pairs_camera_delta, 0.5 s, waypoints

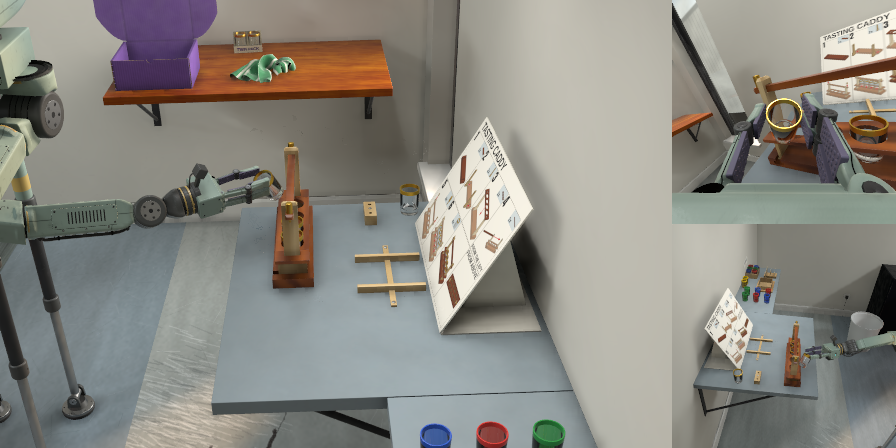R -176 -97 1796, 89 -29 35, 45 65 -61, 45. Base. Camera 942, -2 -87 -49

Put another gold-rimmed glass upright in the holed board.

position x=+44 y=+2 z=+6 rotation rx=-8.8 ry=-1.1 rz=+4.2 grip=-6 | base forward=+0 left=+0 turn_left=+0.0
